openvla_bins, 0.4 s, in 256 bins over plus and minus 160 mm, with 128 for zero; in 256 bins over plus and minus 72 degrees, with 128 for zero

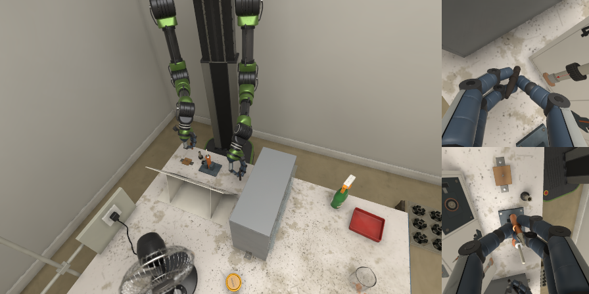R -165 -11 1301, 16 55 82, 43 -79 44, 0, tips 0 -10 145, 12 10 147, -12 2 144. L 98 145 1245, 21 90 37, -90 33 -29, 0, tips 0 8 145, 12 -12 147, -12 -3 144. Base. Camera 1915, -10 -66 -74

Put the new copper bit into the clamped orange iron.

173 127 99 128 128 128 0 128 128 128 128 128 128 128 128 128 128 128 128 128 128 128 0 128 128 128 128 128 128 128 128 128 128 128 128
